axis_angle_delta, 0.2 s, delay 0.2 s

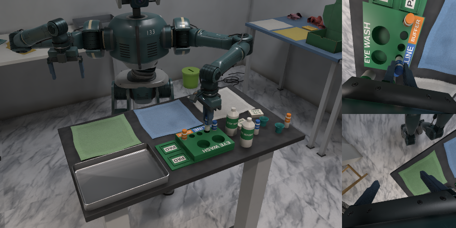R 289 -301 1025, 0 1 -100, 0 100 1, 110. L 489 274 893, -1 1 -100, -94 -35 0, 21. Base. Camera 1494 45 1575, -84 6 -54, 8 100 -1

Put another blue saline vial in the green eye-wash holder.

right position: 0.0 0.0 0.0
left position: 0.0 0.0 -0.6; gripper: 1.6
base: 0.0 0.0 0.0
